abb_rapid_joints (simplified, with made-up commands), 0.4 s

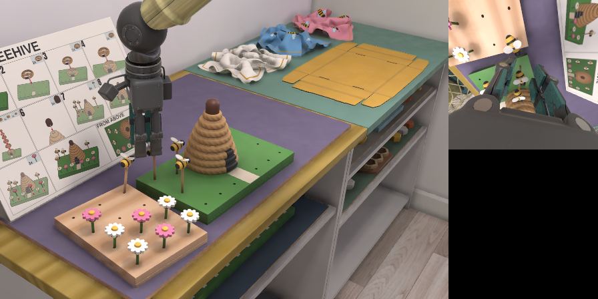R joints 141 -14 0 93 10 -47 144, 803 -104 886, 2 -6 -100, 62 -78 6, 37. Torso joints 495. Camera 350 752 1414, 28 -83 -49, -94 -35 5
MoveAbsJ [140.9,-14.2,0.0,92.8,10.4,-46.8,143.8], v10, fine, tool0;
g_MoveTo 36.9;
Set_torso [494.5];

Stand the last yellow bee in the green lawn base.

MoveAbsJ [141.1,-11.6,3.5,87.2,10.2,-52.1,141.1], v150, fine, tool0;
